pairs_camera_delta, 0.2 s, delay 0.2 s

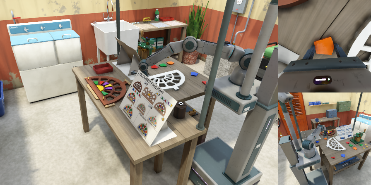R 27 -10 1631, -3 85 53, 30 -50 81, 66. Base. Camera 870, 3 -85 -53

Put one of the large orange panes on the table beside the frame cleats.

position x=+0 y=+0 z=+0 rotation rx=+0.0 ry=+0.0 rz=+0.0 grip=+13 | base forward=+0 left=+0 turn_left=+0.0
